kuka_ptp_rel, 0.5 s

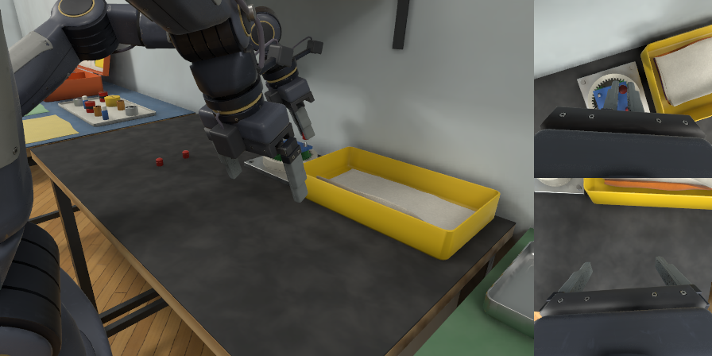R joints 20 2 41 121 -36 47 -146, 402 -165 921, 38 3 -92, 9 -100 0, 110. L joints -6 59 42 57 -60 65 -160, 664 -25 902, 38 -18 -90, -42 -91 0, 14. Torso joints 388. Base. Camera 60 -515 1144, 64 65 -41, 71 -71 -1

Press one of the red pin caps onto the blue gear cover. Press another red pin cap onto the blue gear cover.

L: PTP_REL {A1 0.15, A2 0.20, A3 -0.15, A4 0.24, A5 -0.11, A6 -0.42, A7 0.11}
L: GRIP(0.2)
